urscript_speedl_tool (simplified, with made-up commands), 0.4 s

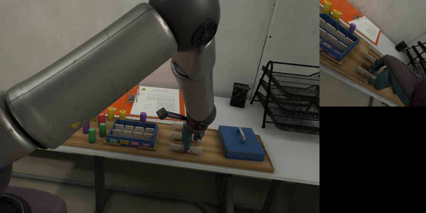R 130 494 727, 1 100 9, 11 -9 99, 13, tips 15 32 124, 24 61 126, 6 61 125, -10 40 66, -22 39 60. Base. Camera 538, 4 44 90, 100 -8 0

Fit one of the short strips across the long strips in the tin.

speedl(in_tool([0.000, 0.000, 0.000, 0.00, 0.00, 0.00]), a=5)
rq_move(253)
set_thumb([0.000, 0.015, 0.000])
set_index([0.000, -0.025, -0.002])
set_middle([0.000, -0.020, -0.001])
set_ring([0.000, 0.000, 0.000])
set_little([0.000, 0.000, 0.000])
set_base([0.000, 0.000, 0.000])
